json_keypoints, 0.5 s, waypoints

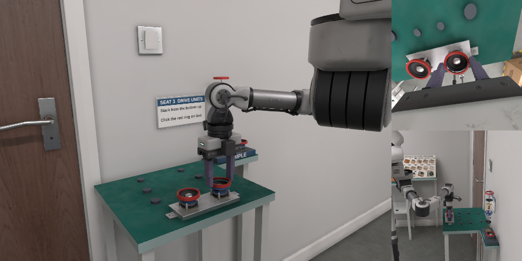R 562 -84 62, 0 0 -100, -23 -97 0, 58. Base. Camera 121 467 354, 67 -70 -22, -73 -69 -2
{"arm": {"points": [561.8, -83.5, 181.8, 570.4, -45.4, 61.8, 552.8, -121.7, 61.8]}, "base": [0.0, 0.0, 0.000]}

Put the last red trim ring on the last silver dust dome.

{"arm": {"points": [561.7, -83.5, 176.7, 570.0, -46.8, 56.6, 553.3, -120.3, 56.7]}, "base": [-0.1, -0.1, 0.000]}
